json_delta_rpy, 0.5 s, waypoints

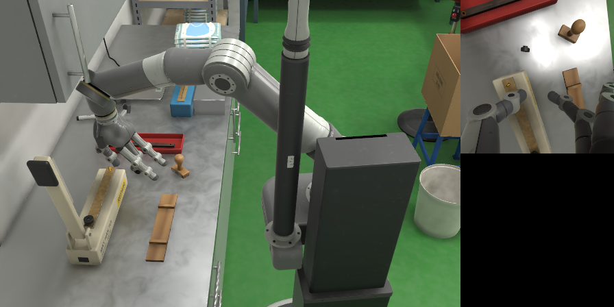R 280 576 1034, 8 -9 -99, -47 -88 4, 39, tips 0 -32 175, 30 121 161, 0 30 178, -30 124 158. Base. Camera -863 333 1980, 77 -5 -63, -8 -100 -2

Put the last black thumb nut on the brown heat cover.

{"arm": {"position": {"x": 99.7, "y": -12.6, "z": -70.9}, "rotation": {"roll": -8.5, "pitch": -9.6, "yaw": 0.2}, "thumb": {"thumb_x": 0.0, "thumb_y": 0.6, "thumb_z": -0.1}, "index": {"index_x": 0.0, "index_y": 1.9, "index_z": -2.0}, "middle": {"middle_x": 0.0, "middle_y": -0.7, "middle_z": -0.1}, "ring": {"ring_x": 0.0, "ring_y": 1.4, "ring_z": -0.6}}}
